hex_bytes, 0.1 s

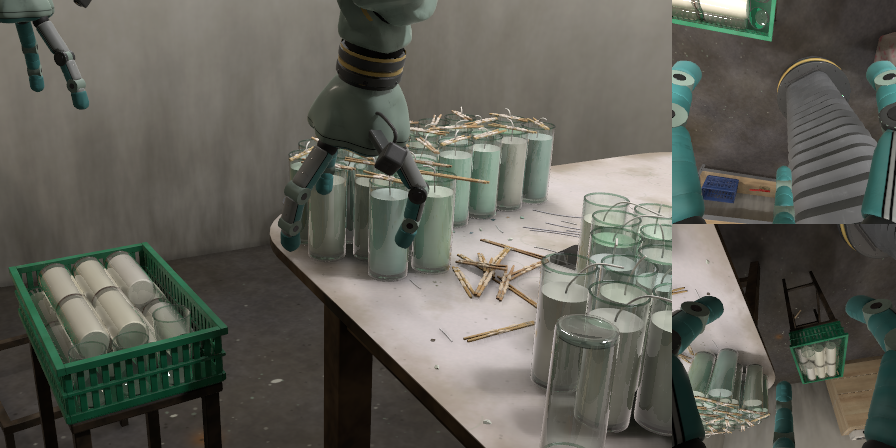R 7 264 731, -15 97 21, -96 -20 22, 115, tips 0 -65 147, 57 33 147, -57 33 147. L -386 189 965, 0 100 0, 94 0 -34, 142, tips 0 82 147, 71 -41 147, -71 -41 147. Camera 453, 0 35 94, 100 -1 0

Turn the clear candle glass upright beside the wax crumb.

83D79F84F78E7807E93038007D17F683981B7E87C781B7E8800800800800800800000800800800800800800800800800
